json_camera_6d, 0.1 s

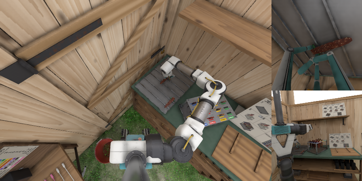R 322 -138 1171, 29 12 95, -93 -19 31, 44, tips 0 -21 200, -38 -22 122, -18 11 200. Base. Camera 1030, 0 -41 -91
{"arm": {"position": [0.322, -0.138, 1.171], "rotation": [-0.215, 0.975, -0.059, -0.933, -0.187, 0.307], "gripper": 0.044, "thumb": [0.000, -0.021, 0.200], "index": [-0.038, -0.022, 0.122], "middle": [-0.018, 0.011, 0.200]}, "base": [0.000, 0.000, 0.000]}

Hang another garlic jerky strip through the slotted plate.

{"arm": {"position": [0.316, -0.144, 1.145], "rotation": [-0.207, 0.976, -0.061, -0.936, -0.180, 0.303], "gripper": 0.030, "thumb": [0.000, -0.018, 0.199], "index": [-0.038, -0.022, 0.122], "middle": [-0.015, 0.008, 0.199]}, "base": [0.000, 0.000, 0.000]}
